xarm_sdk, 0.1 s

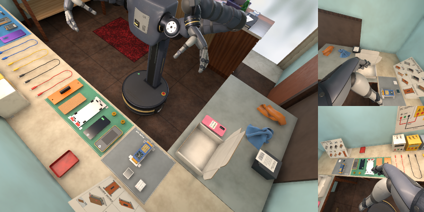R 465 -44 442, -22 73 -64, 91 -8 -40, 96, tips 15 -12 123, 21 106 124, 4 106 125, -13 107 122, -28 104 102. L 352 489 495, 72 12 -68, 27 -96 11, 96, tips 15 12 123, 21 -106 124, 4 -106 125, -13 -107 122, -28 -104 102. Base. Camera 827 661 958, -44 -23 -87, -65 75 13
right.set_servo_cartesian([465.4, -44.3, 441.6, -148.0, -40.7, 62.6])
right.set_gripper_position(850)
right.move_thumb(14.9, -12.0, 123.1)
right.move_index(21.1, 105.6, 124.2)
right.move_middle(3.9, 106.3, 125.3)
right.move_ring(-12.6, 106.7, 121.6)
right.move_little(-28.1, 104.3, 102.2)
left.set_servo_cartesian([351.8, 488.6, 494.8, 170.4, -46.4, 22.7])
left.set_gripper_position(850)
left.move_thumb(15.0, 12.0, 123.1)
left.move_index(21.1, -105.6, 124.2)
left.move_middle(4.0, -106.2, 125.3)
left.move_ring(-12.6, -106.9, 121.5)
left.move_little(-28.2, -104.4, 102.2)
base.move(0.0, 0.0, 0.0)

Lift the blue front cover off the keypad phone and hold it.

right.set_servo_cartesian([465.1, -44.3, 442.2, -148.0, -40.7, 62.6])
left.set_servo_cartesian([351.6, 488.6, 495.4, 170.5, -46.4, 22.7])
base.move(0.0, 0.0, 0.1)
